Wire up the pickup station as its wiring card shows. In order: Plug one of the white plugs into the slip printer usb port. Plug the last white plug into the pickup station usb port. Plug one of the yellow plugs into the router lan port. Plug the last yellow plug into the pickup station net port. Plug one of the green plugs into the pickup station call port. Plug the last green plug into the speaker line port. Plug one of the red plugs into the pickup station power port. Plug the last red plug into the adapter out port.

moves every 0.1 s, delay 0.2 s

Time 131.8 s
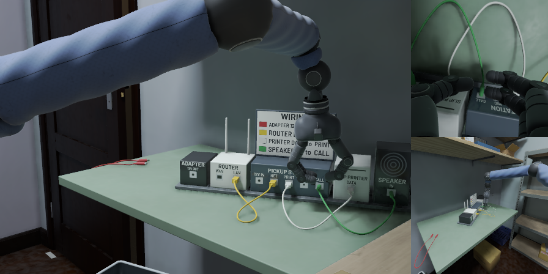C513 R571601568511599504403510524018t500479658i515520660m485519660e511497469

hold
R500502503
R501507506
R501511509
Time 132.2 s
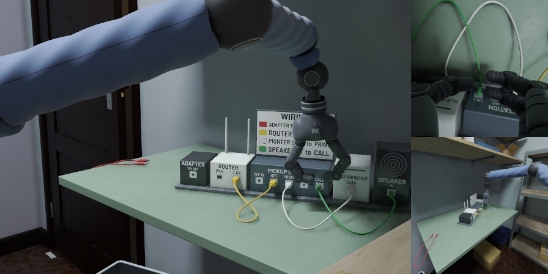C513 R571601568510599504403509524018t500479658i515520660m485519660e511498470

R501513509500499500500
R501511508
R501508506
R500504504
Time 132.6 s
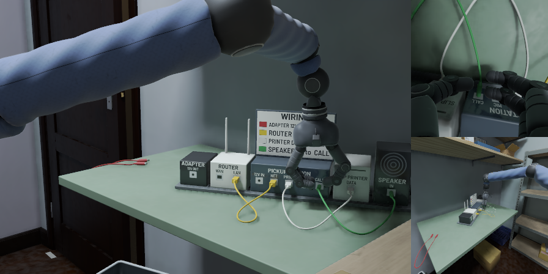C513 R572607572510599504403509523018t500479658i515520660m485519660e513501474

hold
hold
hold
R498498500t500505500i500495500m500495500
